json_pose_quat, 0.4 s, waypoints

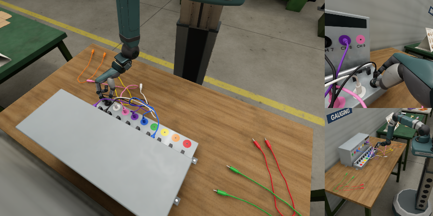R 627 -249 893, 61 19 -77, 44 -89 12, 2, tips 16 35 124, 16 58 125, 7 44 65. Camera 929 135 1447, -51 -20 -83, -35 94 -1
{"arm": {"position": [0.627, -0.249, 0.893], "rotation": [0.019, -0.911, -0.233, -0.339], "gripper": 0.002, "thumb": [0.016, 0.035, 0.124], "index": [0.016, 0.058, 0.125], "middle": [0.007, 0.044, 0.065]}}

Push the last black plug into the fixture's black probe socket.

{"arm": {"position": [0.628, -0.249, 0.888], "rotation": [0.020, -0.911, -0.234, -0.338], "gripper": 0.000, "thumb": [0.017, 0.048, 0.120], "index": [0.018, 0.045, 0.121], "middle": [0.007, 0.045, 0.063]}}
